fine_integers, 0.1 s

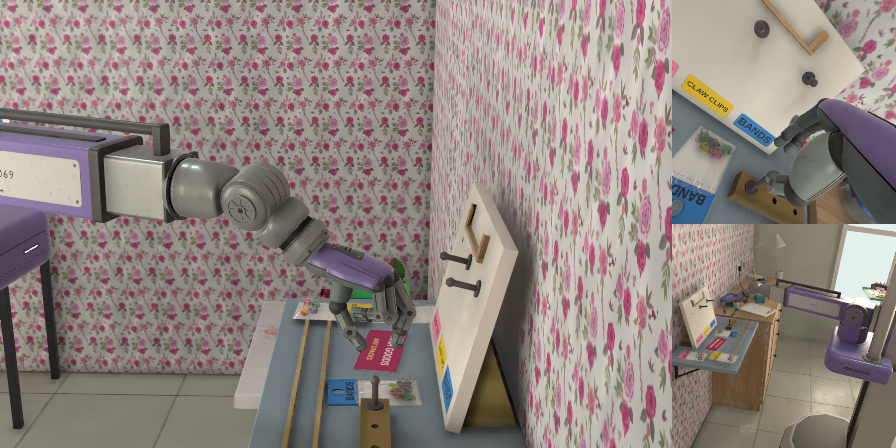R 739 -91 105, 21 -6 -98, 98 9 20, 29, tips 14 25 122, 24 69 123, 7 70 123, -9 31 78, -18 32 70. Base. Camera 905 -1092 552, -20 94 -28, 98 21 0
73893,-9109,10519,19927,21630,1373,2948,1444,2517,12168,2366,6921,12256,690,7010,12315,-866,3130,7819,-1812,3192,7016,0,0,0

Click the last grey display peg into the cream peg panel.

73707,-10357,9355,20164,23107,522,2944,1459,2524,12169,2362,6918,12256,649,7032,12302,-882,3090,7739,-1782,3206,7051,5,3,0
